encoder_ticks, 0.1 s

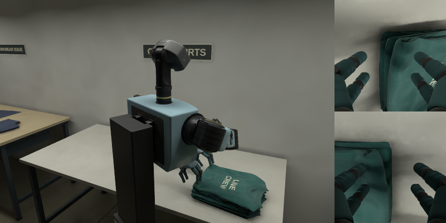R joints 66 -17 -113 72 69 -81 -15, 311 112 97, 8 -20 -98, -38 90 -21, 67, tips 18 -42 131, 19 41 131, -19 41 131, -19 -41 131. L joints 57 53 -90 87 -89 38 -42, 493 187 97, 18 -46 -87, 34 -80 49, 67, tips 19 42 131, 19 -41 131, -19 -41 132, -19 42 131. Torso joints 852. Base. Camera -482 -764 865, 56 77 -30, 81 -59 -2
2801,1850,767,2863,2828,1124,1879,67,18,-42,131,19,41,131,-19,41,131,-19,-41,131,2694,2646,1020,3043,1038,2485,1574,67,19,42,131,19,-41,131,-19,-41,132,-19,42,131,852,0,0,2048

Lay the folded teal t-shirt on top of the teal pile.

2823,1865,789,2900,2840,1104,1891,73,18,-45,131,19,45,131,-19,46,131,-19,-45,131,2709,2667,1026,3077,1033,2497,1586,74,19,45,131,19,-45,131,-19,-45,132,-19,45,131,852,0,0,2048
